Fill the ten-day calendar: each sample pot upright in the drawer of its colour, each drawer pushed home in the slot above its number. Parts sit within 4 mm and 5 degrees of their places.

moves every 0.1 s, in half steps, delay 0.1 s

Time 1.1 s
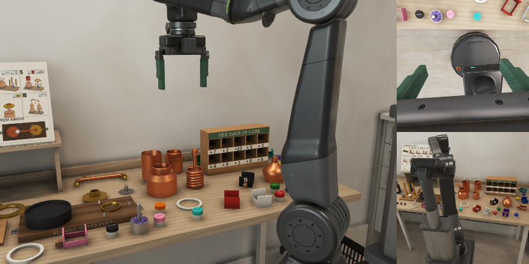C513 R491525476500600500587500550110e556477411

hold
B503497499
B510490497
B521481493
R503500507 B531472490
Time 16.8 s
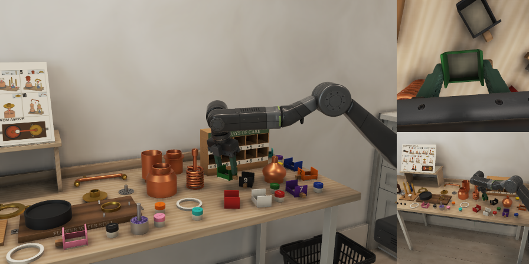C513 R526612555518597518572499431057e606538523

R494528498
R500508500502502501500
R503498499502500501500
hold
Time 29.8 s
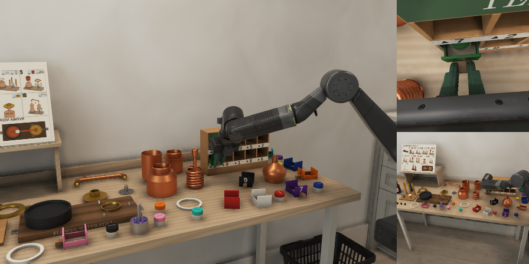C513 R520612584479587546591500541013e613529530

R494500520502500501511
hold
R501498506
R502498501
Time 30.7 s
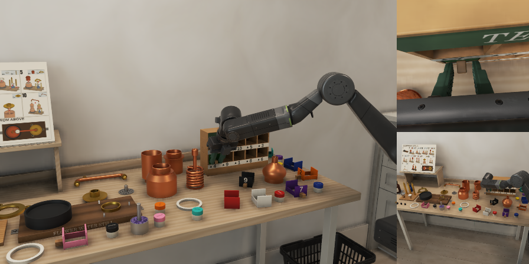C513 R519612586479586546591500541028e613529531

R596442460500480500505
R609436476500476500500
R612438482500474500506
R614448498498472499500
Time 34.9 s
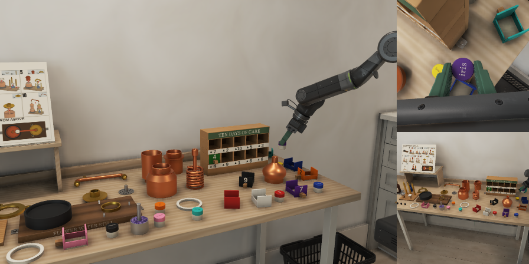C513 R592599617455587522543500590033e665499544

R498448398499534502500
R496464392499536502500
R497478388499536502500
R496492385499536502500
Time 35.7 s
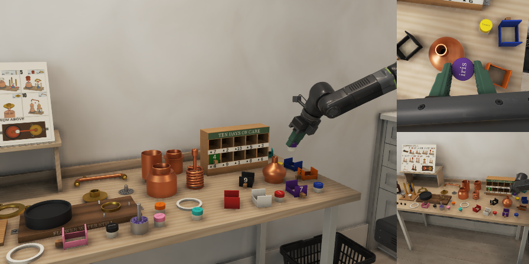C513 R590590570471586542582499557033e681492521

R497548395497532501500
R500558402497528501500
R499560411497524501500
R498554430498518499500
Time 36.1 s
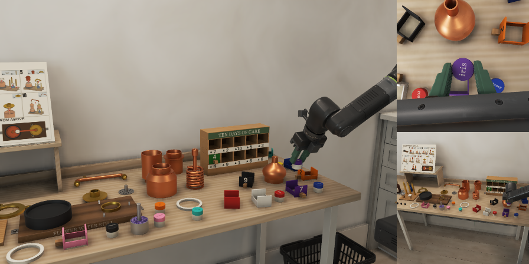C513 R589601548480586547592500538033e673493516

R500540450498512499500
R500522474
hold
hold
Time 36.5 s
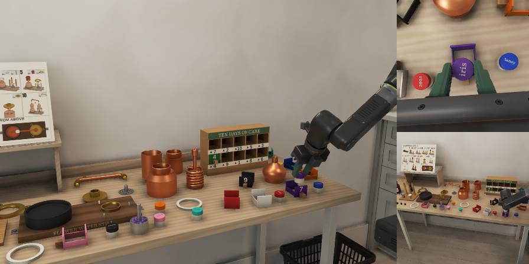C513 R589608539484586548595500532033e665495512

R501500503
hold
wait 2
R501500503
hold
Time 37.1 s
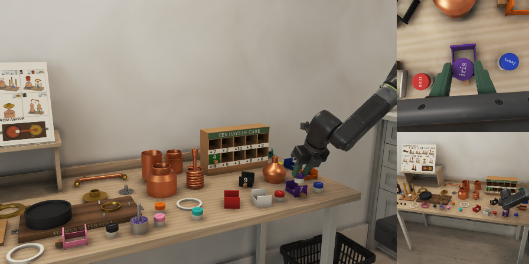C513 R589608539484587548595500532033e665495512

hold
hold
R499524516
R496550528
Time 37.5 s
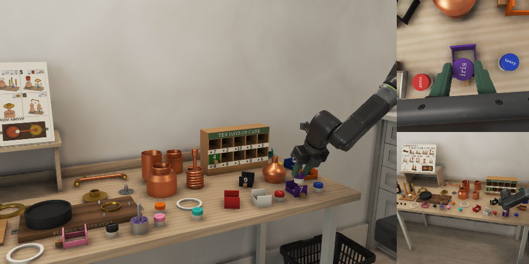C513 R589608539484586548595500532033e665495512

R495556523
R499542509502500501510
R502522501
hold
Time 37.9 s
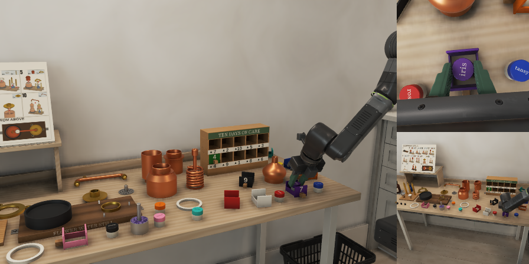C513 R588619543484586548595500531042e655499512

R502500501
hold
hold
R505474489
R510454473499500502493
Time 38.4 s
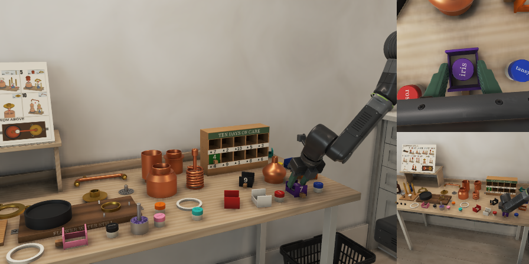C513 R588619543484586548595500531043e655499512

R518462454
R521492447498500499488
R515528459
R508554481
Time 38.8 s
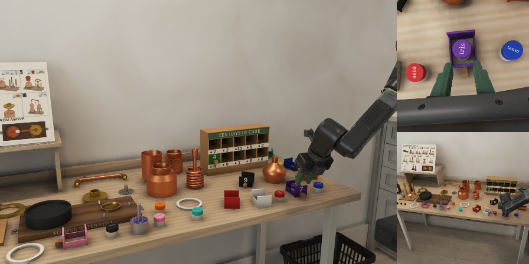C513 R591614533484586548595501532031e663496510

R503556499
R501544506
R501524506
R501506503500498500497
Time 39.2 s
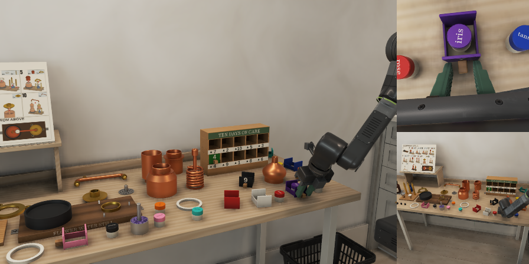C513 R592625533484587548595500532031e654499507

hold
hold
R502500501500500500470
hold
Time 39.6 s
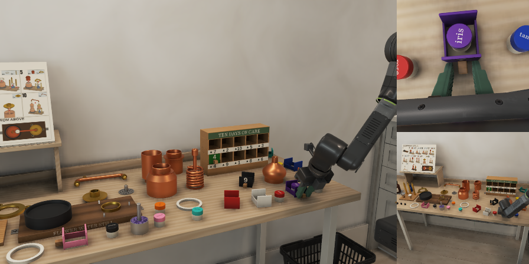C513 R591625533484586547595500532017e653500507

hold
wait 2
R491464506
R480428513
R461410522499498502500
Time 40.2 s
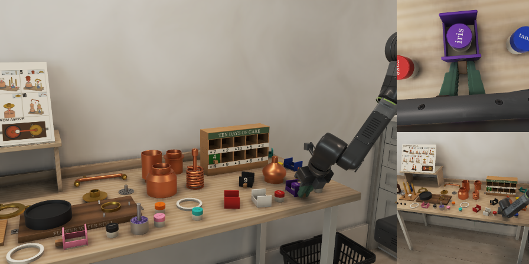C513 R591622533484586548595500532013e655499508

R444410530
R430418538500498500500
R421430544500496500500
R413450548502494501500
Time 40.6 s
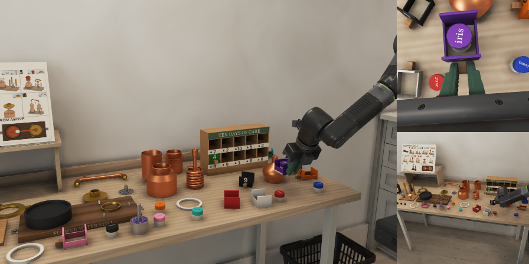C513 R579604539483587546594501534013e661496512

R408468552
R402484555502496501500
R402492555502496501500
R402498555502494501500
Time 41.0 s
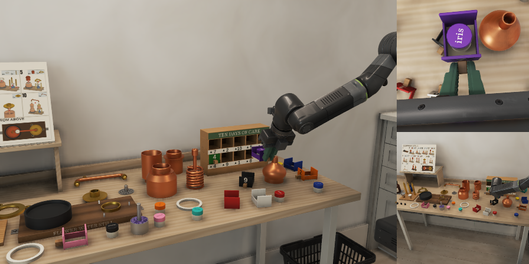C513 R559596550482587546593500537013e650501515

R400498554
R400498554502496501500
R406498553
R426500552
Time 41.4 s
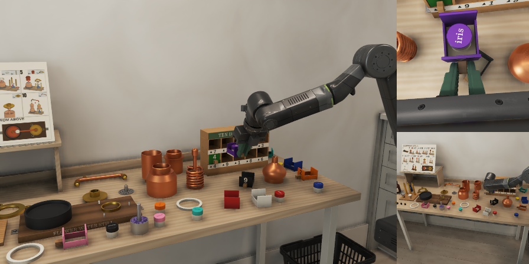C513 R538596561480587546592500539013e633510519

R450502546501498503500
R477500528
R495498508
R501496498500500500500
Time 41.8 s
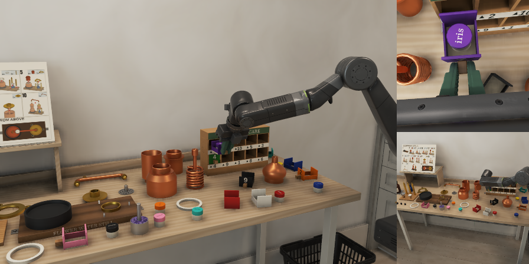C513 R526597571479586546591500541013e623518523

hold
hold
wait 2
R504498498
R505496496
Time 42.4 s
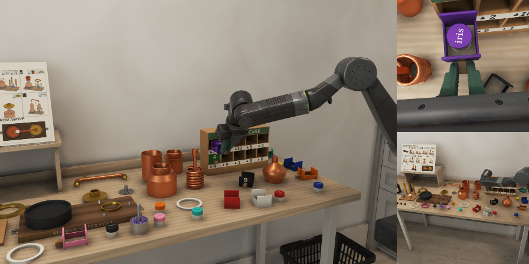C513 R526597571480587546591500541013e623518523

R502496497
hold
hold
hold
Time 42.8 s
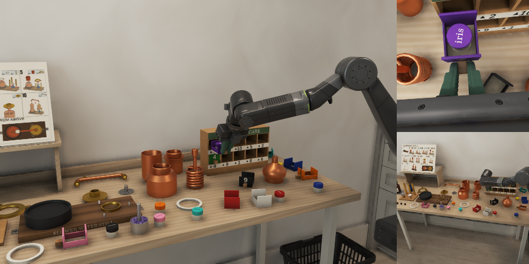C513 R526596570480587546591500541013e623518523

R499498509
R496500517502498501500
R493500522
R492498523
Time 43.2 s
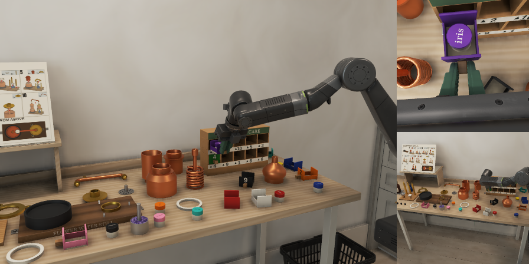C513 R524597573479586546591500542013e622519524

R491498525
R491498525
R490498527
R490498529
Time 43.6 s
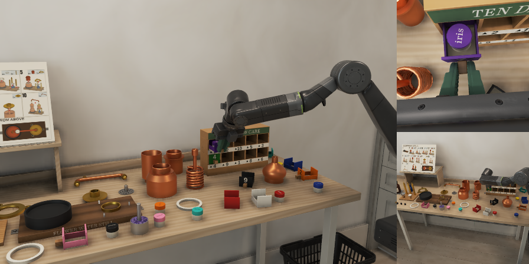C513 R522597577479586546591500541013e620521526

R490498529500500500500
R489498531
R489498531
R489498531
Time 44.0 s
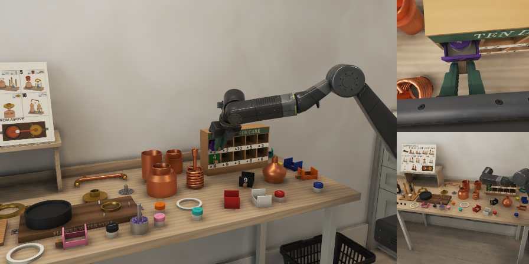C513 R520596583479587546591500542013e618524529

R491498525
R495500518500500500511
R498500511
hold
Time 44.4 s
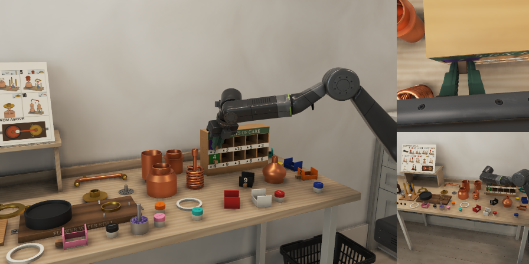C513 R518597587479587546591500542013e615527532

hold
hold
hold
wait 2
R518492469502490501506
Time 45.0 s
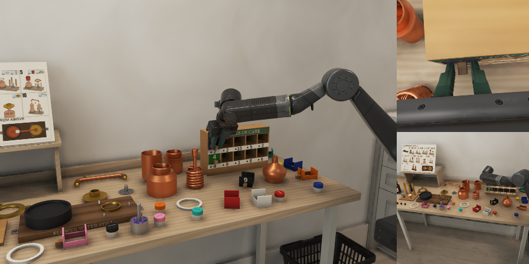C513 R518597588479587545591500541024e615527532

R539488437502476501513
R559494417499454502500
R570512419500438500519
R575520422500428500500
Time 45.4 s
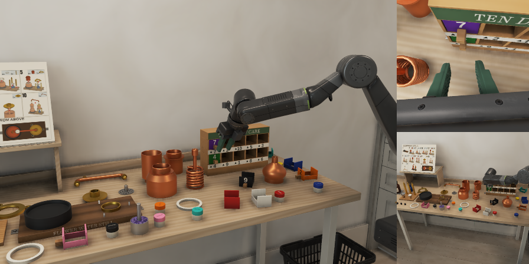C513 R526596575468586539578500562043e625517527

R573522426498422499506
R568520432498420499500
R564520435498420499503
R564520435500422500500
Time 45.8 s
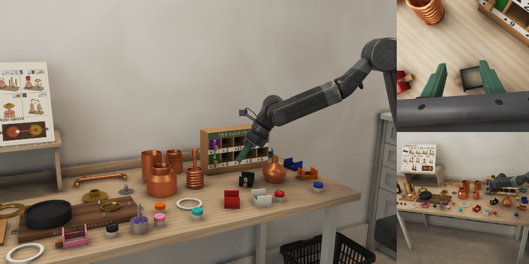C513 R541601560452586516532500595052e643504524

R564520435500420500500
R565520433499420497500
R568520430499420497500
R572522423498420499500
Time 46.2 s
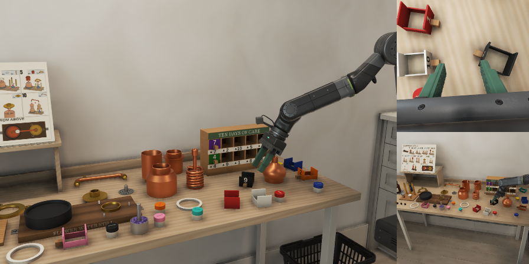C513 R557606544452586485468499595052e654499525

R575524422498426499500
R565520433498442499500
R551514447498460499500
R530508472498480499500
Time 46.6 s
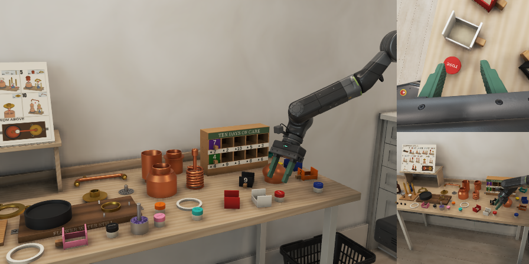C513 R569610531462586467434499575052e657498525

hold
hold
R500498500
R501502498
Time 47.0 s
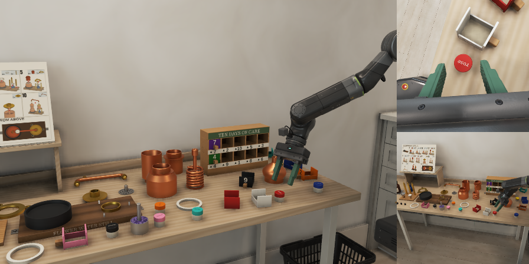C513 R571611529464586465430500571052e658498524

R496522492
R490544489501500498496
R492548490
R496536495
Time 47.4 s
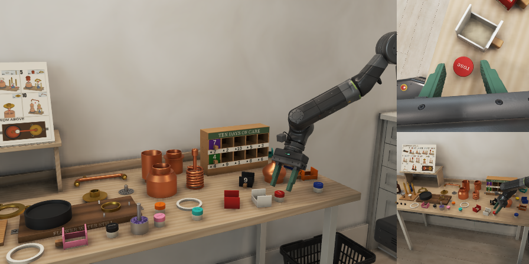C513 R570617527465587465430500571052e654499524

R500518500
R502506501
hold
R503498499500500500480
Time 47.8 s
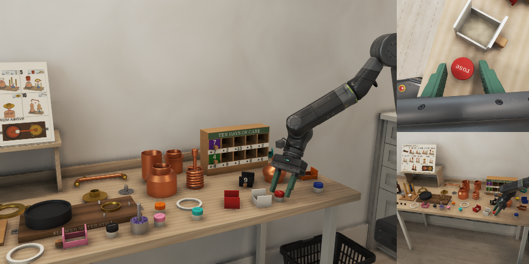C513 R570621527465587465430500571048e650501525

hold
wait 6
R500500500
hold
hold
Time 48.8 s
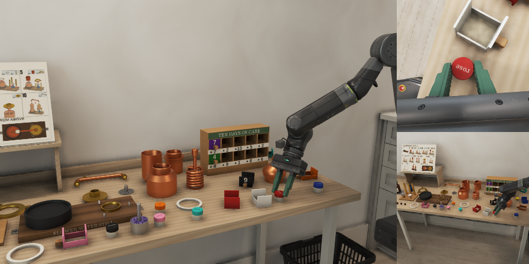C513 R569621527465587465430500571033e650501525

R502498501
hold
R502494501
R496468499500496500500
R487436498500488500500
R471412497500476500500
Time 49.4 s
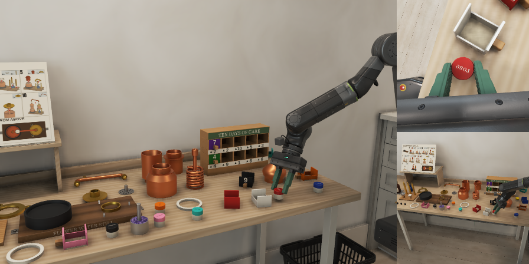C513 R568617527466587464428500569033e651500525

R453406495500466500500
R432418494500458500500
R417438491499452502500
R404472490497452501500
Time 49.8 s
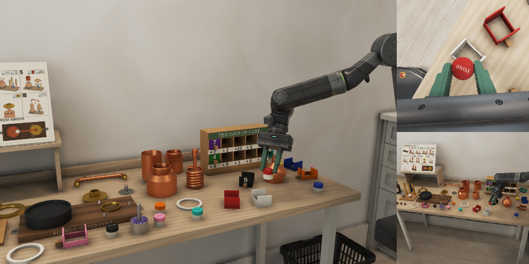C513 R557599526476587457412500548033e650501525

R398504488500454500500
R404534490500458500500
R417548491499462502500
R438550493499474502500
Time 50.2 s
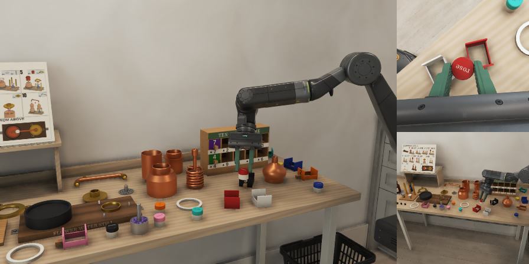C513 R536601524493587452401501517033e628515527

R458540494499484502500
R481522497
hold
hold
